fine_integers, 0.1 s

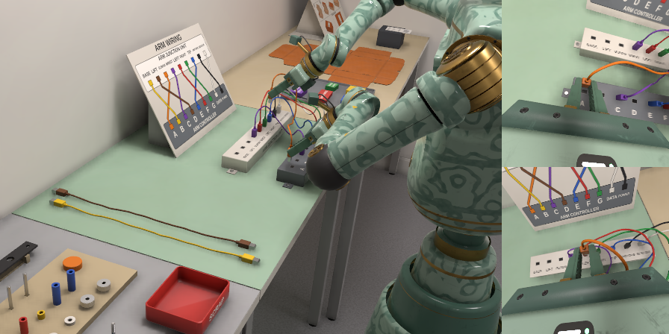R 567 -208 159, 72 0 -70, 1 -100 1, 15. L 440 -21 87, 70 0 -71, 0 -100 -1, 15. Base. Camera 79 1321 729, 30 -84 -45, -93 -37 7
56716,-20768,15874,28901,175,12220,1490,44047,-2062,8719,-29017,35,-11910,1484,0,0,0

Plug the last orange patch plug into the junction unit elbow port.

56714,-20759,15887,28900,176,12221,0,43760,-2218,8371,-29011,30,-11913,0,-3,-20,0
